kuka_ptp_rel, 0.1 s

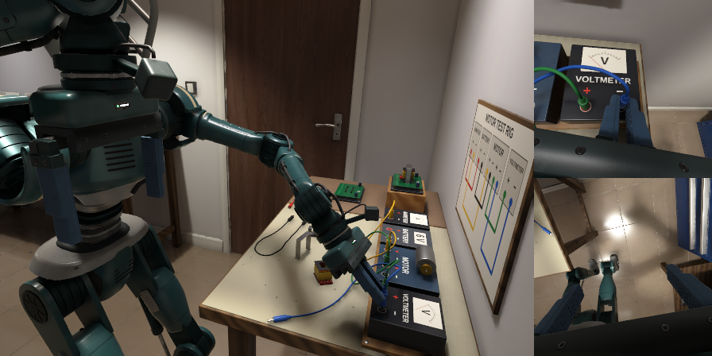R joints 137 64 -108 107 -63 107 -136, 374 -314 357, 0 0 -100, 0 -100 0, 110. L joints 73 14 -87 74 36 -57 62, 653 9 90, 69 -14 -71, -20 -98 0, 10. Torso joints 425. Base. Camera 639 -561 500, -34 88 -32, 93 36 1

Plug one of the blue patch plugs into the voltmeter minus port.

R: PTP_REL {A1 -0.05, A2 -0.04, A3 -0.02, A4 -0.07, A5 -0.02, A6 -0.02, A7 -0.05}
L: PTP_REL {A1 -0.21, A2 -0.09, A3 -0.07, A4 -0.26, A5 -0.32, A6 0.26, A7 0.11}
L: GRIP(0.0)
